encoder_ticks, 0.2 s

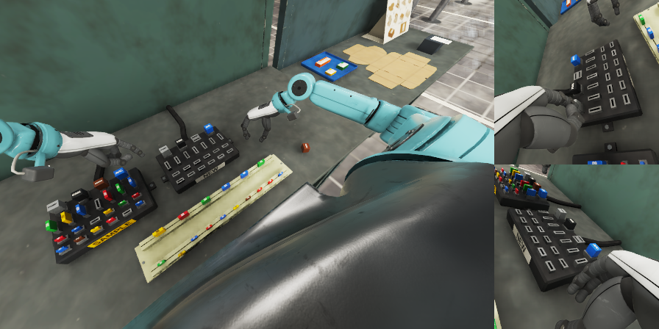R joints 11 64 -11 110 86 -58 -12, 419 -312 78, -11 23 -97, 83 55 3, 36, tips 15 22 124, 24 73 126, 6 72 126. L joints 75 34 -65 101 74 -77 3, 486 88 166, -7 12 -99, -51 85 14, 0, tips 33 -78 95, 29 -110 122, 6 -40 64. Torso joints 346. Base. Camera 110 -42 529, 43 -33 -84, -61 -80 0
2173,2779,1919,3296,3026,1384,1914,36,15,22,124,24,73,126,6,72,126,2905,2432,1305,3200,2891,1175,2078,0,33,-78,95,29,-110,122,6,-40,64,346,0,0,2048

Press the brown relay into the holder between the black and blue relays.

2039,2837,2028,3241,3190,1366,1691,35,15,21,124,24,73,125,7,73,126,2905,2431,1305,3199,2891,1175,2078,0,33,-78,95,29,-109,122,5,-40,64,346,0,0,2048
